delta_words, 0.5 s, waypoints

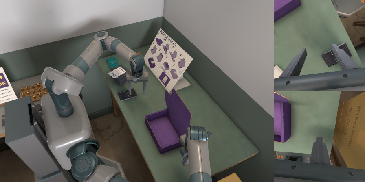R 229 973 417, 0 100 0, 36 0 -93, 0. L -4 1002 904, 0 100 0, -100 0 -1, 79. Base. Camera 1118, 0 74 68, 100 1 0

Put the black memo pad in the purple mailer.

R right 0 tipaway 0 open 1 L left 48 down 6 away 53 cw 45 open 17 B500500500
